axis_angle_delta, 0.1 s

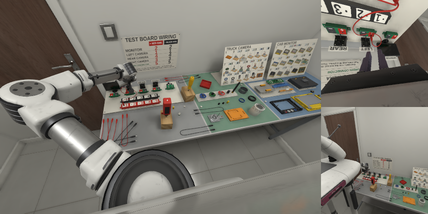R 867 106 149, 53 27 -80, -45 89 0, 19. Base. Head -11 52. Camera 243 -15 654, 60 -12 -79, -20 -98 0

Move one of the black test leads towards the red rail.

position: -5.0 1.3 1.3; rotation: -0.17 0.45 -0.87 9.7; gripper: 1.6
base: 0.0 0.0 0.0
head: 0.1 0.0
